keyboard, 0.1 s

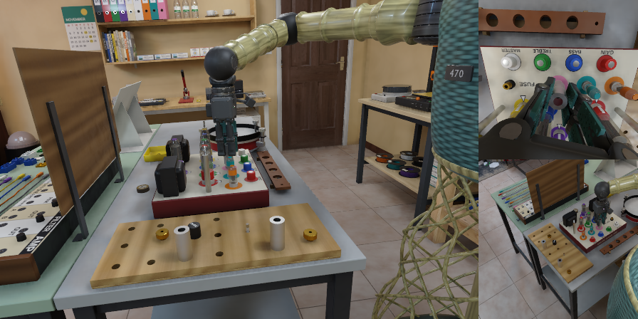R -47 247 810, 1 100 1, -16 1 -99, 24. Base. Camera 361, -2 33 94, 100 6 0

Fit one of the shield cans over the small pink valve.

> f4 x10
